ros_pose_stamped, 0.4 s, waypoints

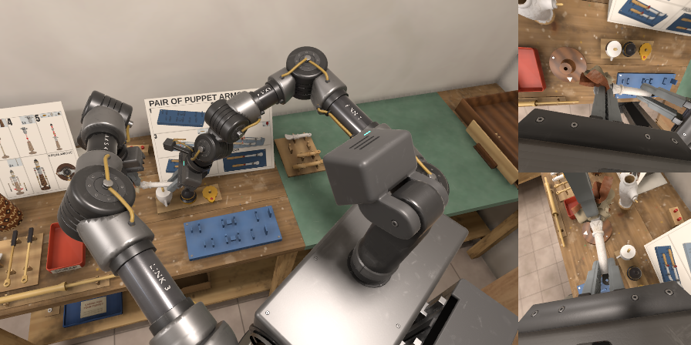R 589 10 221, 43 42 -80, 74 -67 4, 14. L 651 84 250, -5 -16 -99, -67 -73 15, 2. Base. Camera 49 292 1047, 38 -47 -80, -73 -68 5
right_pose: {position: {x: 0.5891, y: 0.0103, z: 0.2214}, orientation: {x: -0.863, y: -0.390, z: -0.300, w: 0.110}}
right_gripper: {position: 0.0136}
left_pose: {position: {x: 0.6515, y: 0.0837, z: 0.2502}, orientation: {x: 0.929, y: -0.360, z: 0.005, w: 0.082}}
left_gripper: {position: 0.0017}
base: {forward: 0.0000, left: 0.0000, turn_left: 0.000}

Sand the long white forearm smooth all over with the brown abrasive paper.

right_pose: {position: {x: 0.5885, y: 0.0100, z: 0.2215}, orientation: {x: -0.864, y: -0.390, z: -0.300, w: 0.110}}
right_gripper: {position: 0.0000}
left_pose: {position: {x: 0.6528, y: 0.0786, z: 0.2511}, orientation: {x: 0.930, y: -0.360, z: 0.003, w: 0.078}}
left_gripper: {position: 0.0000}
